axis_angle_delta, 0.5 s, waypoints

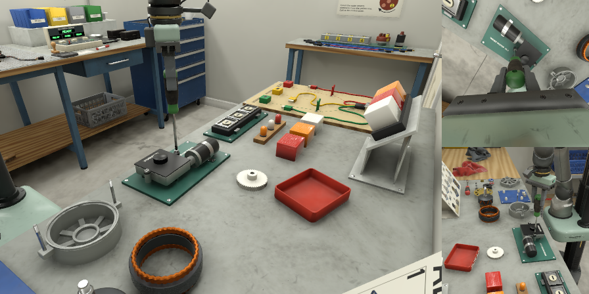R 332 419 228, 0 0 -100, 69 -73 0, 31. Base. Camera 784 -44 415, -50 72 -48, 82 57 0

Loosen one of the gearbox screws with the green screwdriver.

position: 0.0 -0.1 1.5; rotation: 0.00 0.00 -1.00 10.4; gripper: 2.2
base: 0.0 0.0 0.0
